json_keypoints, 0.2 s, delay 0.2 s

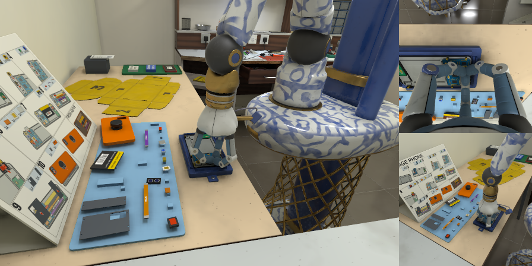R 389 126 19, 1 1 -100, 64 77 1, 0, tips 0 -6 130, 7 4 132, -7 4 131. Base. Camera 616 563 360, -35 -81 -47, -93 37 5
{"arm": {"points": [387.8, 125.7, 139.2, 382.5, 118.7, 19.1, 395.2, 134.1, 19.3], "thumb": [0.0, -6.2, 130.3], "index": [7.1, 3.8, 131.6], "middle": [-6.9, 3.9, 131.3]}, "base": [0.0, 0.0, 0.000]}

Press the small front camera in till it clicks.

{"arm": {"points": [388.6, 125.7, 148.0, 380.7, 116.7, 27.9, 396.3, 135.6, 28.0], "thumb": [0.0, 4.8, 123.2], "index": [-9.5, -5.8, 117.9], "middle": [9.2, -5.7, 118.2]}, "base": [0.0, -0.2, 0.000]}
